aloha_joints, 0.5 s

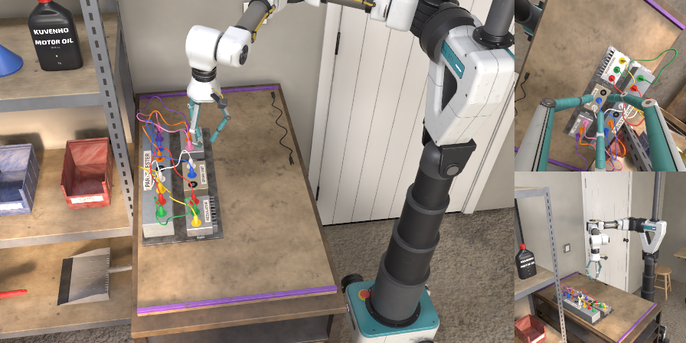R joints 94 35 -96 96 90 -85 63, 634 -135 245, 6 0 -100, 100 -3 6, 32, tips 0 -22 200, 19 11 199, -20 12 200. Torso joints 544. Base. Camera 682 1005 1229, -12 -71 -70, -99 15 2
[1.646, 0.602, -1.672, 1.670, 1.572, -1.481, 1.093, 0.18, 0.000, -0.022, 0.200, 0.019, 0.011, 0.199, -0.020, 0.012, 0.200, 0.544, 0.000, 0.000, 0.000]

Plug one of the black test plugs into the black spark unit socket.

[1.572, 0.924, -1.705, 1.975, 1.674, -1.436, 1.641, 0.19, 0.000, -0.022, 0.200, 0.019, 0.011, 0.199, -0.020, 0.012, 0.199, 0.544, 0.000, 0.000, 0.000]
